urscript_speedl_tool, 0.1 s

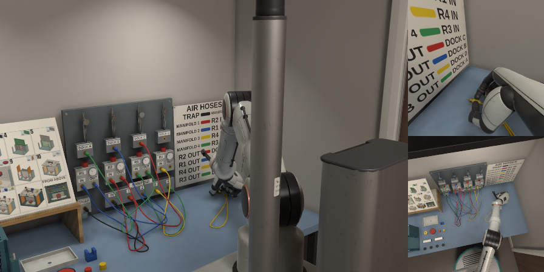R 54 690 1696, -39 82 43, 74 0 67, 0, tips 25 52 154, 26 79 156, 9 64 90, -14 60 80, -31 60 72. Base. Camera 689, 0 25 97, 100 1 0

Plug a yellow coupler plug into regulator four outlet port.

speedl(in_tool([0.038, -0.003, -0.057, 0.00, 0.00, 0.00]), a=5)
rq_move(255)
set_thumb([-0.002, -0.035, 0.017])
set_index([-0.003, 0.033, 0.015])
set_middle([0.000, 0.004, -0.012])
set_ring([0.000, 0.000, 0.000])
set_little([0.000, 0.000, 0.000])
set_base([0.000, 0.000, 0.00])
